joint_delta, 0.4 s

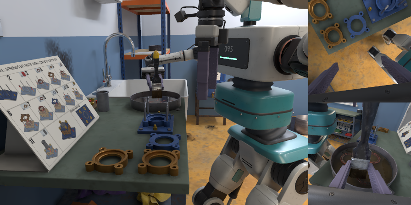R joints 108 110 -116 88 -32 96 -102, 276 -428 71, 14 89 -43, 99 -16 -1, 50. L joints 121 46 -87 122 122 -99 39, 319 163 187, 1 0 -100, -65 -76 -1, 128. Torso joints 302. Base. Camera 648 726 331, -28 -92 -27, -95 30 -2

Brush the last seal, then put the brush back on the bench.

R496360448379569480452490 L501500500501500500501500 B500500500
